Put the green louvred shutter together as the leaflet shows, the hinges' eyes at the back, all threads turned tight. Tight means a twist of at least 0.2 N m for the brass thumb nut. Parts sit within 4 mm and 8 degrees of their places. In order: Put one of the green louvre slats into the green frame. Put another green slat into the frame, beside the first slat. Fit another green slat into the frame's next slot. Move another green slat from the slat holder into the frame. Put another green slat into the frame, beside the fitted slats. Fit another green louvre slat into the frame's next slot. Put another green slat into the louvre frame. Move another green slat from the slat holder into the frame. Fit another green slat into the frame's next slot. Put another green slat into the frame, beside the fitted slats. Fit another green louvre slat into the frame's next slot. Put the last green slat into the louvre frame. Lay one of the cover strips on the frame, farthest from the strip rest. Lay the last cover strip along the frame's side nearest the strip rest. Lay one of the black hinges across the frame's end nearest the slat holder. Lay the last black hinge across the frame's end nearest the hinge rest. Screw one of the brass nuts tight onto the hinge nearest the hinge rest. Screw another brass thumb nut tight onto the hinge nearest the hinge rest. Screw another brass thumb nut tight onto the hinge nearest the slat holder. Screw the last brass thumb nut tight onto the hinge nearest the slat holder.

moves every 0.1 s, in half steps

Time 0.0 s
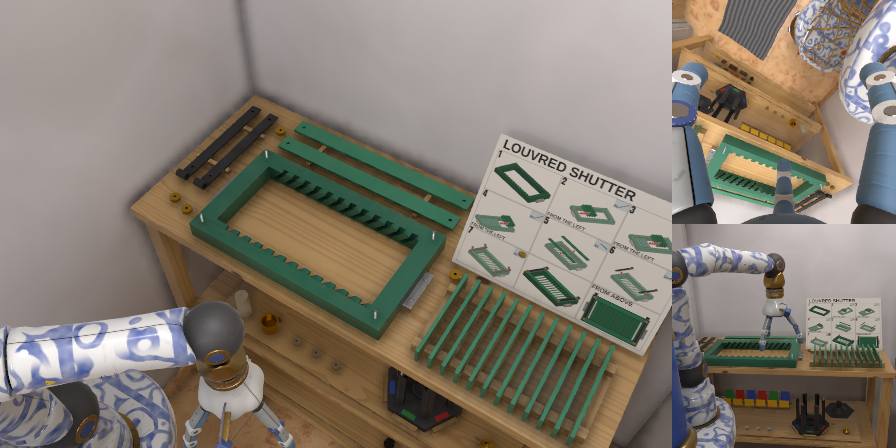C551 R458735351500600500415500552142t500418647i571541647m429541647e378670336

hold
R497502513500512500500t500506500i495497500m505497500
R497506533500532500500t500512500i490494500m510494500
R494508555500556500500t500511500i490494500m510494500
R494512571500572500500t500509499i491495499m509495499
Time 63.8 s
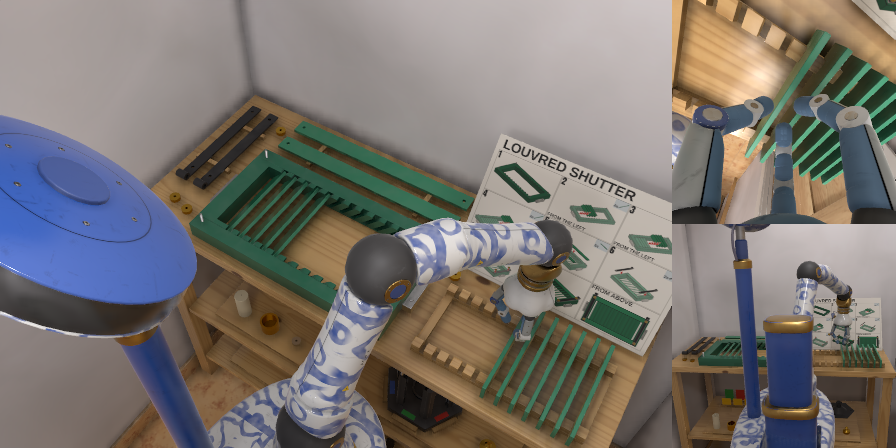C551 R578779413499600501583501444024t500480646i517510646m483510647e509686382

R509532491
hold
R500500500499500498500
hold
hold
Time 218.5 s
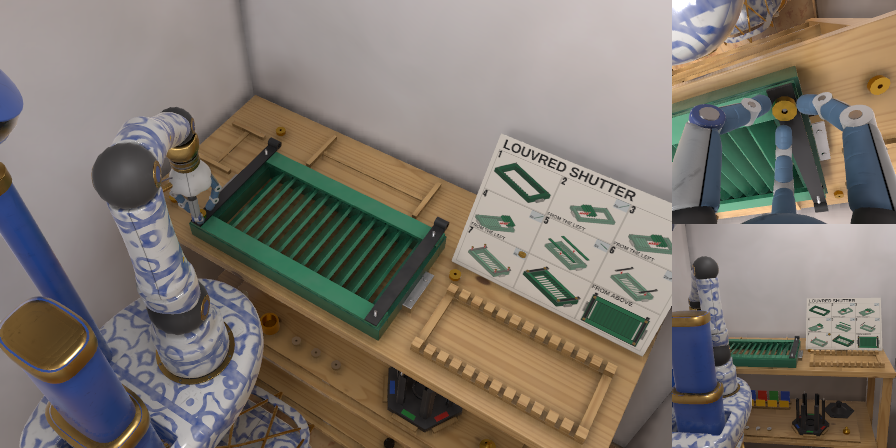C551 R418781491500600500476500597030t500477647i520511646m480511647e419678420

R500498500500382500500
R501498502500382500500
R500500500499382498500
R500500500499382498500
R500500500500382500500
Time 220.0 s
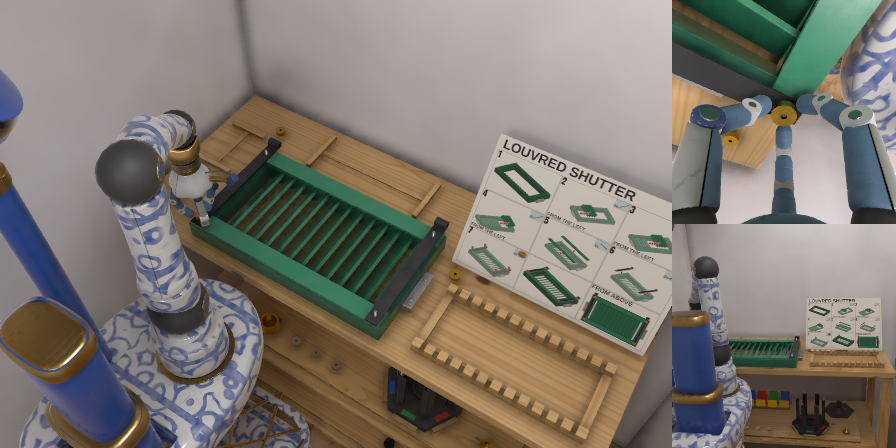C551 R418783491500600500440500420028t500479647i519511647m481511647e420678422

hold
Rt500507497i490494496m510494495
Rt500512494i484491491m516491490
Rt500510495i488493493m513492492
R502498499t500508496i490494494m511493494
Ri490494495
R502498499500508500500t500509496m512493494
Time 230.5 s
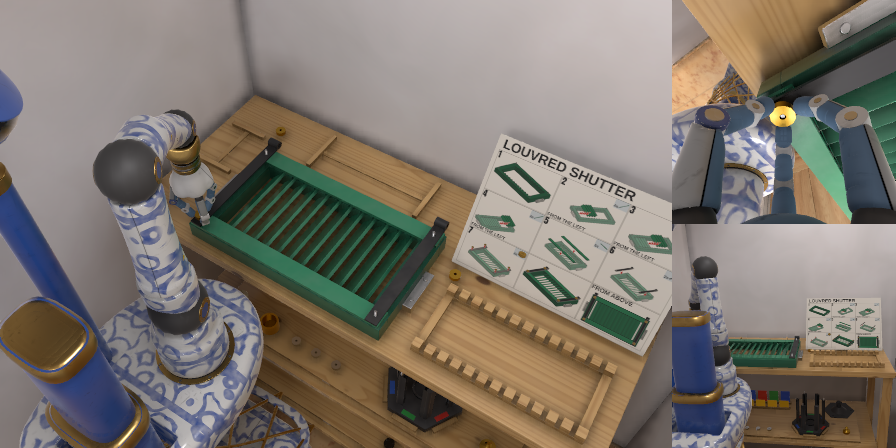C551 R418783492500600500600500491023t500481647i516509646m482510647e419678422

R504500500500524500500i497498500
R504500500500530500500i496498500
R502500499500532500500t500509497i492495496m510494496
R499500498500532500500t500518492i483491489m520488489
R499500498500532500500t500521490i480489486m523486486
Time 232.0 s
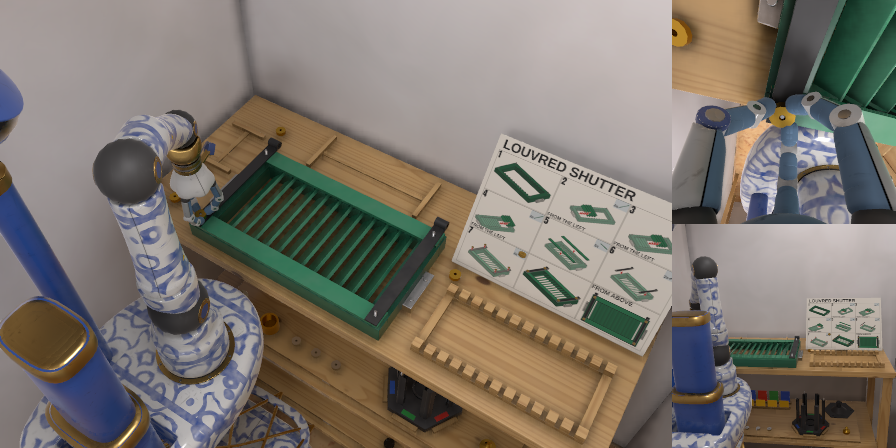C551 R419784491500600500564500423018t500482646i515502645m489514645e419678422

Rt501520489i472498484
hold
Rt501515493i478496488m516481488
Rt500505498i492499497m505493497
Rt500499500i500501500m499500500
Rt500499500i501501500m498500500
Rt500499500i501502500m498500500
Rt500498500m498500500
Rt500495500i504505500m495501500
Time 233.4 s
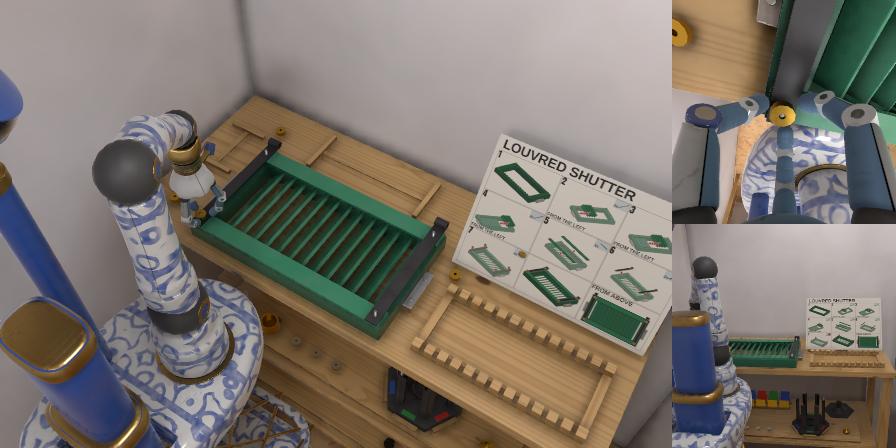C551 R419783491500600500564500423033t500475646i522512647m480513647e419678422

R499458503500494500500
R490454512500470500500
R479464524500442500500
R473482534500420500500
R468496539500408500500
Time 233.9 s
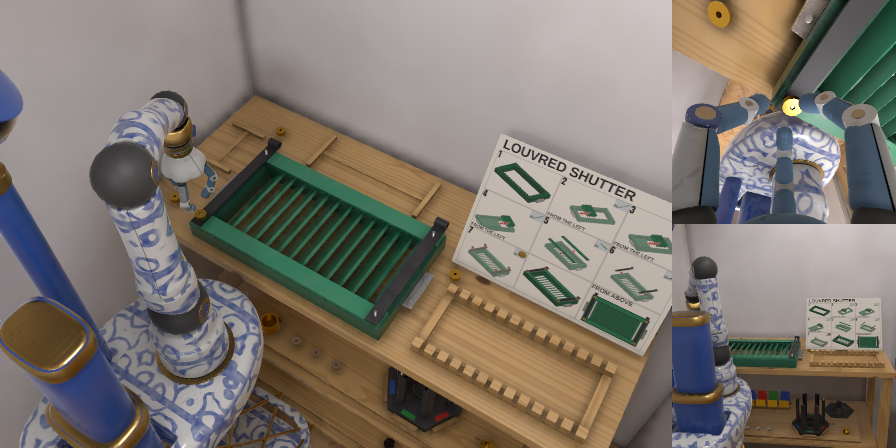C551 R415774496500600500588500452034t500475646i522512646m478513646e418678421

R466502542500404500500
R465502541500404500500
R466502540500402500500
R466502540500402500500
R465502541501402502500
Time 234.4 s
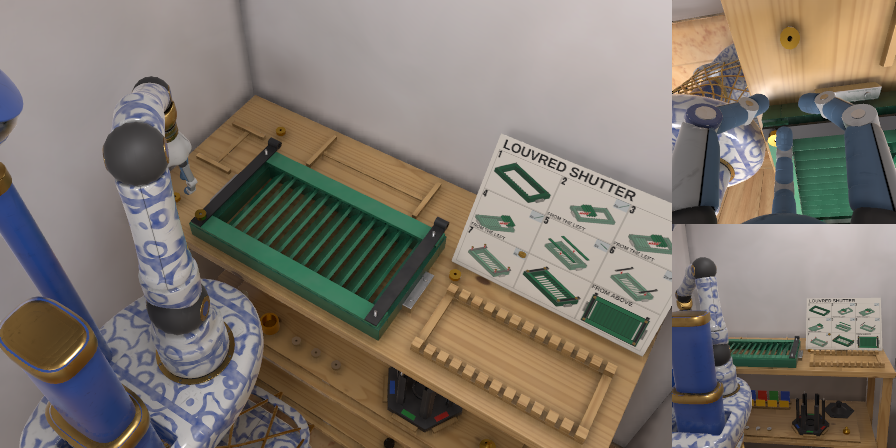C551 R406775506501600500593500538034t500475646i522512646m478513646e420679434

R465504541501402502500
R466510540501404502500
R469520536501412502500
R481544523502442499500
R491564509502474499500
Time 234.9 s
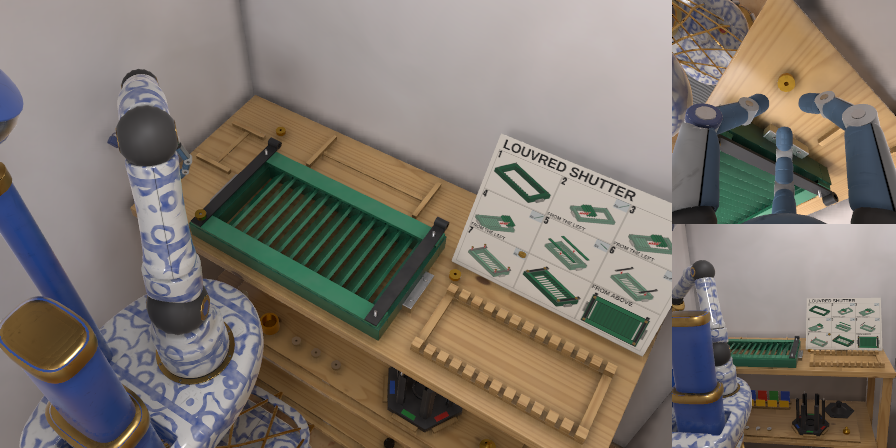C551 R398780516500600500539500592034t500475646i522512646m478513646e421682446

R498566501
R500554500501500502500
R499530498
R500510500
R502500499
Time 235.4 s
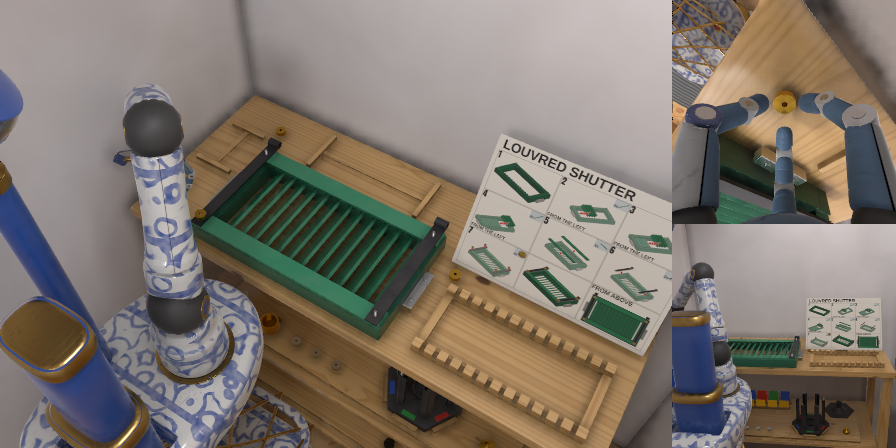C551 R398791516500600500537500593034t500475646i522512646m478513646e422685452

hold
hold
hold
R501512502
R501524502
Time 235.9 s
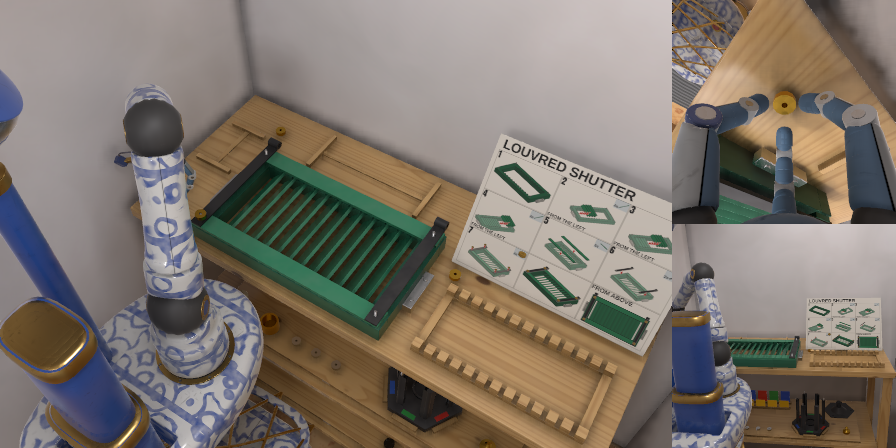C551 R398793516500600500537500593034t500475646i522512646m478513646e422685453

R501528502
R500522500
R500512500
hold
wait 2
Rt500504500i496498500m504497500
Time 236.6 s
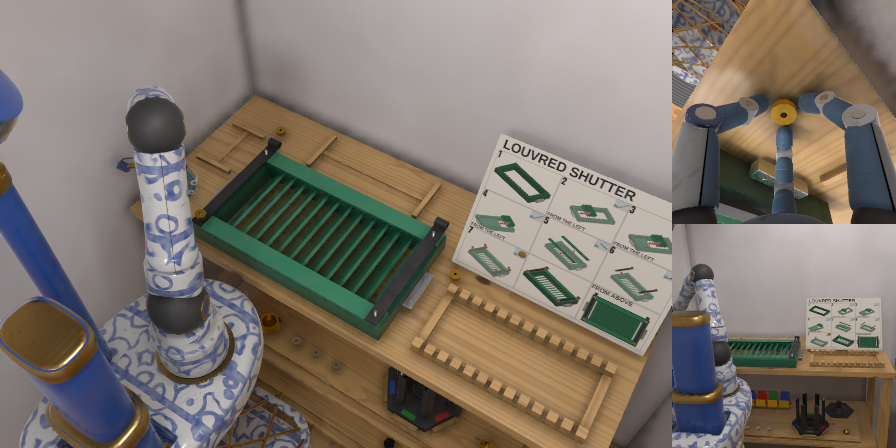C551 R398797517500600500537500593034t500475646i522512646m478513646e422686455

hold
Rt500504500i496498500
Rt500503499i496498499m503498499
Rt500512495i485492492m515491492
Rt500520490i475486484m525486484
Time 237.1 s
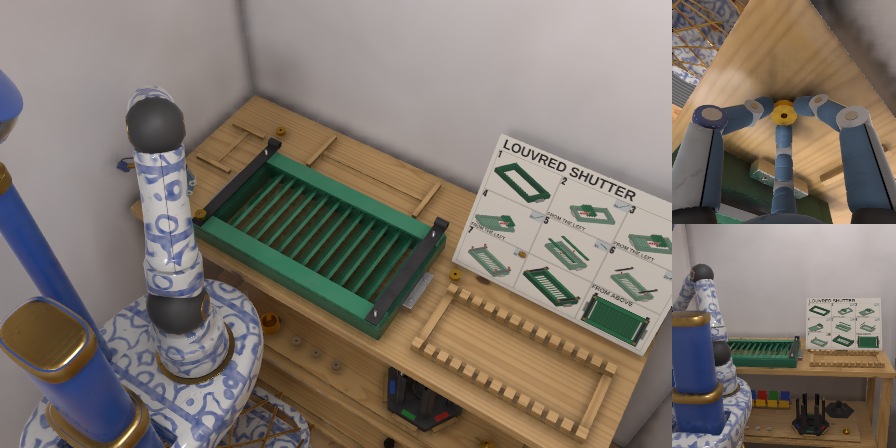C551 R398797517500600500537500593021t500481646i516509645m484509645e422686455

R500486500t500517492i479488487m521488487
R500462500i480489488
R500438500m520488488
R500420500t500515492i481490489
R509418504500486500500t500516492i479490488m521487487
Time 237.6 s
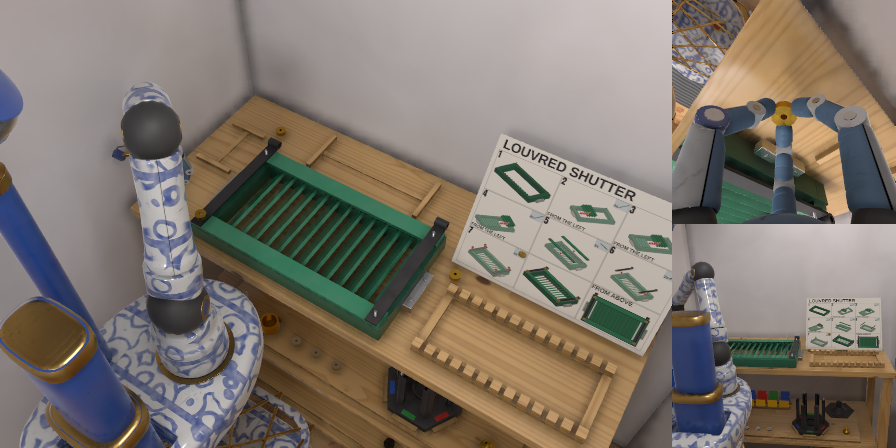C551 R398785517500600501537500593019t500483645i515508645m485509645e422683449

R526430511499460498500
R543454518499436498500
R555480524499416498500t500515492i481491489m520488488
R561496527500406500500
R564502528500404500500
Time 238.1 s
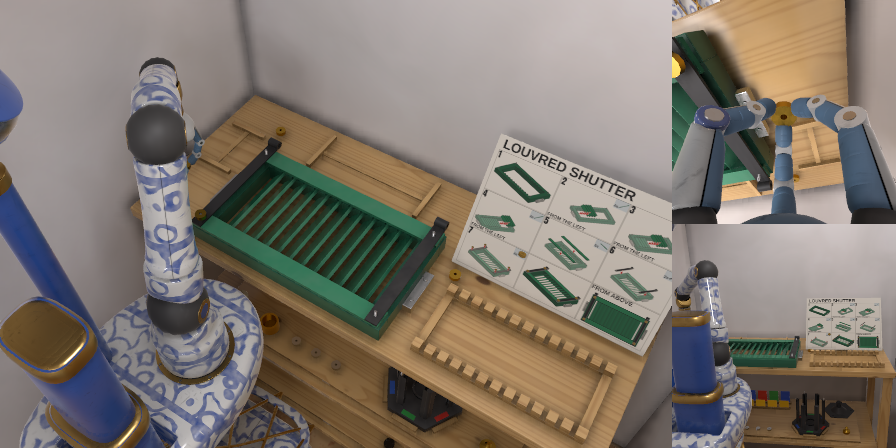C551 R409775521500600500477500597019t500483645i515508645m484509645e425683447

R564500528499404498500
R563500526499404498500
R563500526500404500500
R563500526502404499500
R563500526502402499500
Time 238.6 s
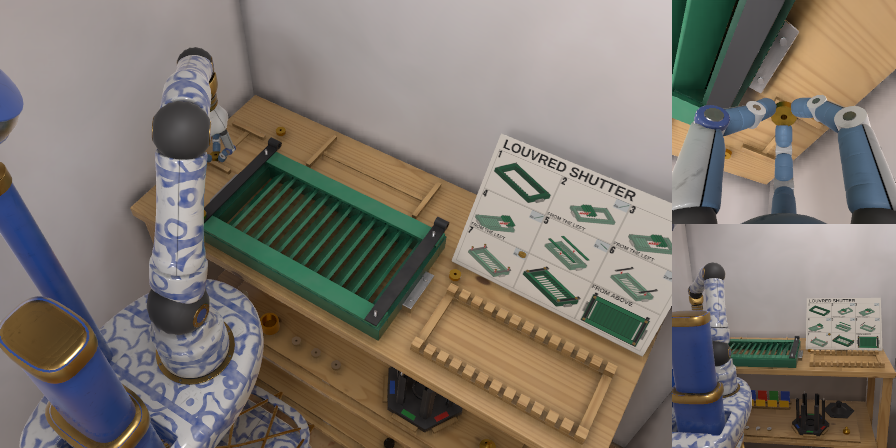C551 R426775528499600500411499545019t500483645i515508645m484509645e434686452

R563500526501402497500
R563500526501404497500e549522517
R561500527502404499500e552524518
R563500526500404500500
R561500527500404500500
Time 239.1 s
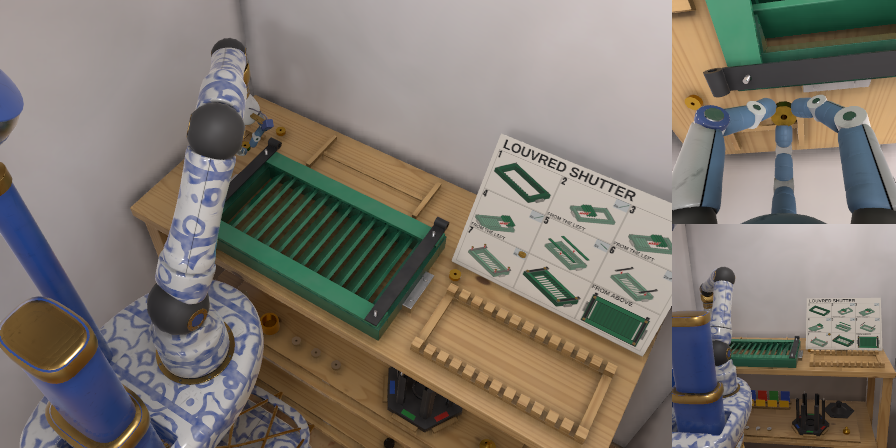C551 R443775535500600500409500459019t500483645i515508645m484509645e447692457

R554506522502418499500
R540518516502440499500
R522520509502464499500
R509512504502484499500
hold
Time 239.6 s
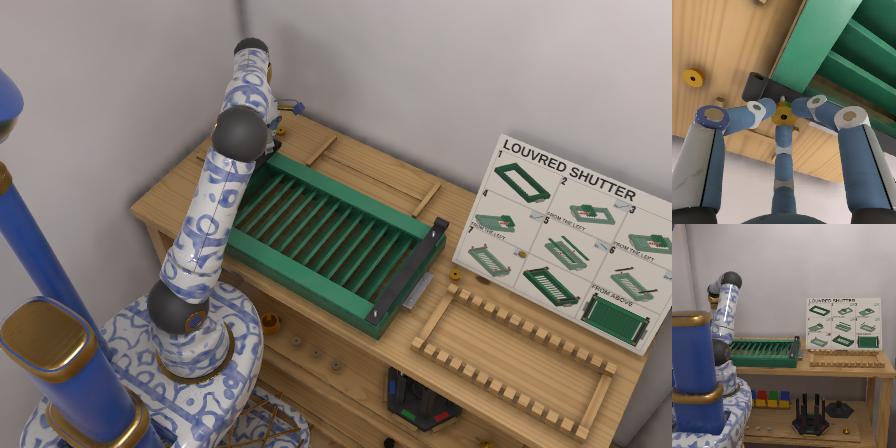C551 R452778539500600500438500421019t500483645i515508645m484509645e454697460

hold
R501504502
R499508503i481492490
R499510503
R500508500
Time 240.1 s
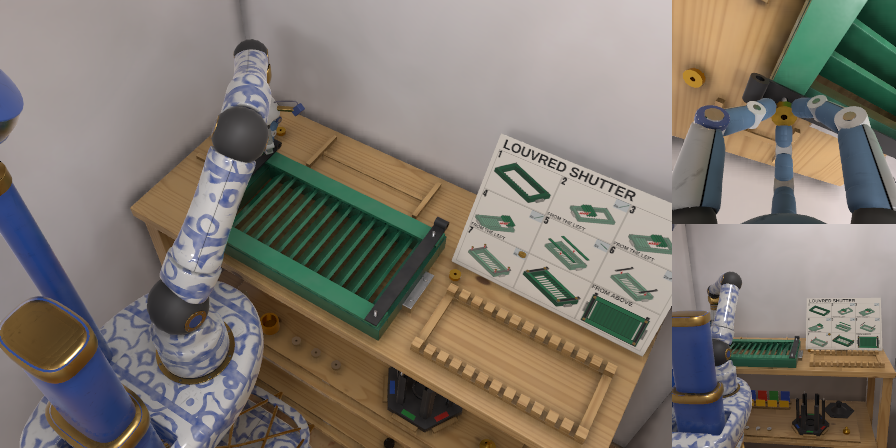C551 R452780539500600500438500421019t500483645i515509645m484509645e455697460

R500506500
R500506500
R500506500
R500506500
hold
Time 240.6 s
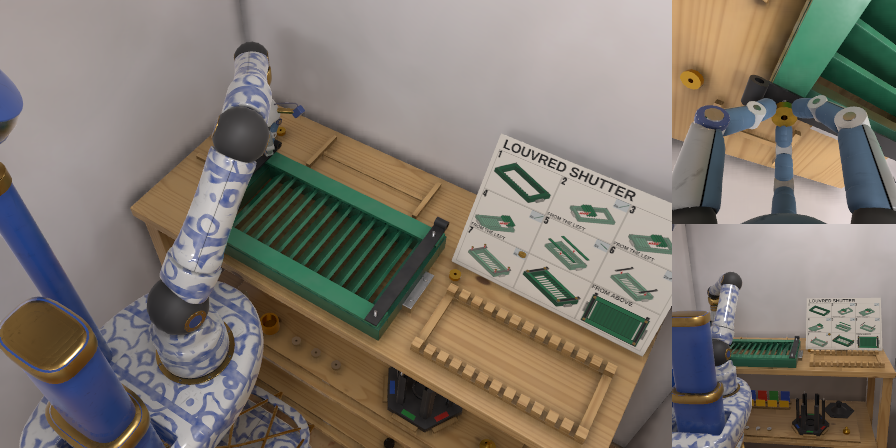C551 R452781539500600501438501422019t500483645i514509645m484509645e455697460

hold
R502502499i480490489m521488487
R503500501
R503500501
hold
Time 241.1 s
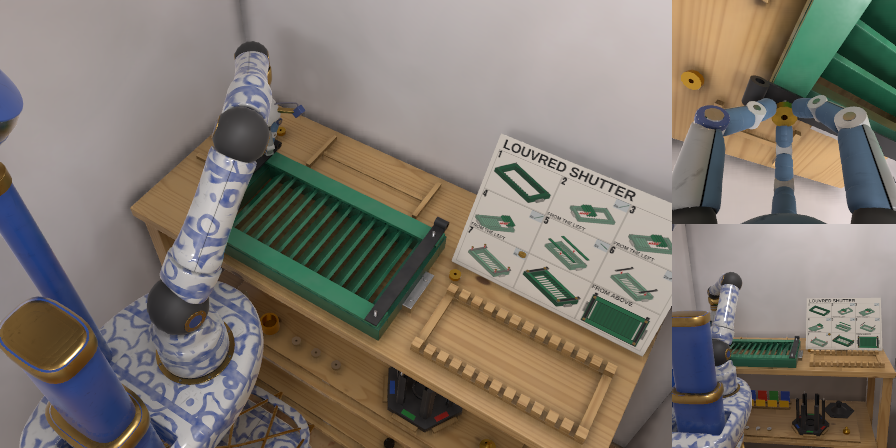C551 R452781539500600501438500422019t500483645i514509645m484509645e455698460

R502504499
R500508500
hold
hold
Rt500514493i480491488
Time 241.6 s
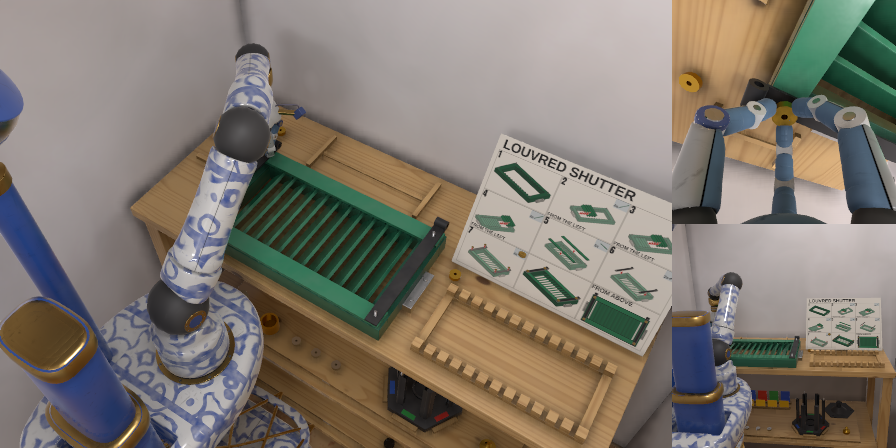C551 R453782539500600500438500422019t500483645i515509645m485509645e455698461

hold
Rt500516492i477489486m523486485
R500502500t500518491i475488484m525485483
R500504500t500519490i475488483m526485482
R500506500t500518490
R498504501500508500500i475489484m525485483
R498504501500550500500
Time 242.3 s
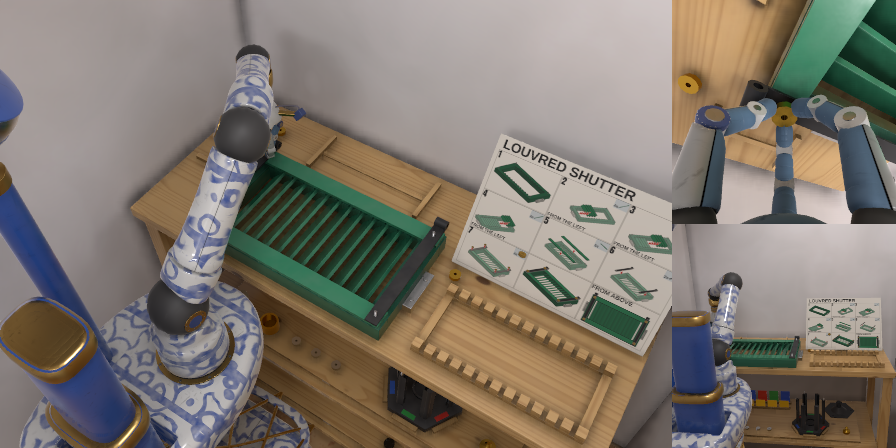C551 R453783539500600501436500423018t500483645i515508645m485509645e455698461

R498504501498594501500
R498504501498618501500
R501504502500624500500
R501504502500624500500
R501504502500624500500
